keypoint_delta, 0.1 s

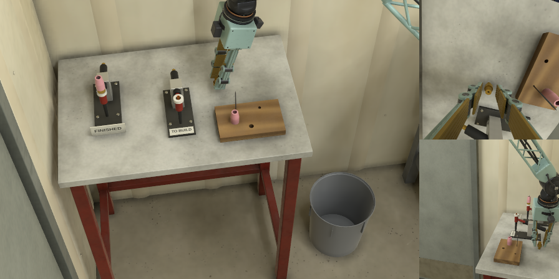R -20 1544 1425, -24 97 -7, 25 -1 -97, 37. Camera 1593, -2 79 61, 100 3 0

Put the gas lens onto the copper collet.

R474496493543507512543508512
